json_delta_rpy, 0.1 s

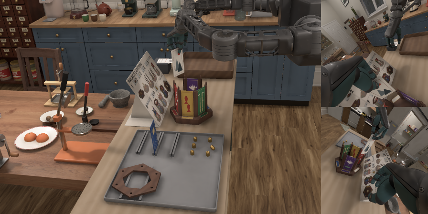R 574 -410 295, 0 0 -100, 50 87 0, 28, tips 15 26 124, 24 68 125, 6 69 125, -10 41 66. L 582 -157 355, -5 -6 -100, -71 71 -1, 0, tips 14 -37 125, 20 -50 125, 4 -52 125, -13 -51 122. Base. Camera 435 1578 988, 13 -87 -48, -99 -11 -7

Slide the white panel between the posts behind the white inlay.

{"right": {"grip": 0.28}, "left": {"position": {"x": 0.5, "y": -0.7, "z": -1.3}}}
